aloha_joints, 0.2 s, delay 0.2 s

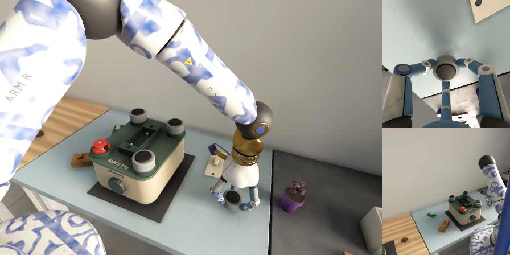R joints -3 44 -41 101 37 49 -10, 480 -219 43, 0 0 -100, 70 -71 0, 46, tips 0 -31 146, 27 15 146, -26 14 146. Torso joints 542. Base. Camera 133 -267 495, 72 39 -57, 51 -86 5
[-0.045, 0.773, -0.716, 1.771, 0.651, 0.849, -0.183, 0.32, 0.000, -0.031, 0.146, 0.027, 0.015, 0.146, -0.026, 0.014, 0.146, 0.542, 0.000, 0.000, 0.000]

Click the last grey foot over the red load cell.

[-0.187, 0.613, -0.848, 1.789, 0.538, 0.988, -0.064, 0.22, 0.000, -0.010, 0.137, -0.002, -0.001, 0.130, 0.002, -0.001, 0.130, 0.541, 0.000, 0.000, 0.000]
